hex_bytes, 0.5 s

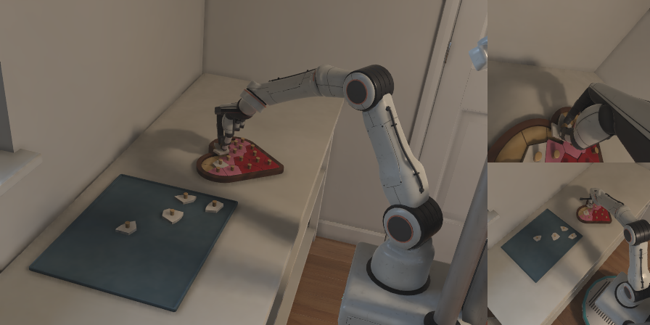R -2 936 1731, -10 99 8, -35 -11 93, 0, tips 22 50 177, 23 81 179, 9 63 92, -14 60 82, -30 59 74. Base. Camera 1775, 4 50 86, 100 -7 0

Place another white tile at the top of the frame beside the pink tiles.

8007FA80D7FE80C7FAFFF7F47EB7FF7FD8278098018038218027F182C8047EF82D800800800
